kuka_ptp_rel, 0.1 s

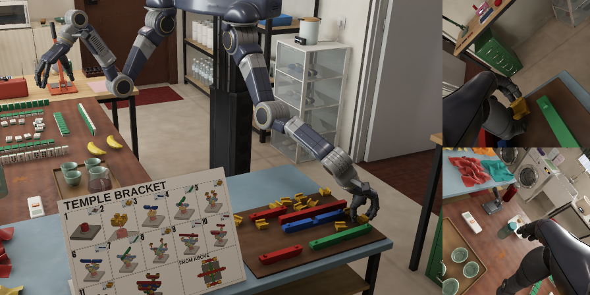R joints 12 45 4 104 7 -113 -11, 521 -280 319, 0 0 -100, 100 0 0, 96, tips 15 -12 123, 21 106 124, 4 106 125, -13 107 122, -28 104 102. L joints 72 50 8 27 -45 -75 91, 124 764 26, 0 0 -100, 92 -38 0, 38, tips 14 -20 124, 24 -74 125, 6 -73 125, -10 -40 66, -21 -39 59. Torso joints 686. Base. Camera 1340 1281 837, -67 -61 -42, -68 73 1

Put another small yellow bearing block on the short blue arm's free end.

L: GRIP(33.2)
L: SET_thumb({thumb_x 0.8, thumb_y -3.7, thumb_z 0.0})
L: SET_index({index_x 0.0, index_y 4.0, index_z 0.0})
L: SET_middle({middle_x 0.0, middle_y 3.9, middle_z 0.0})
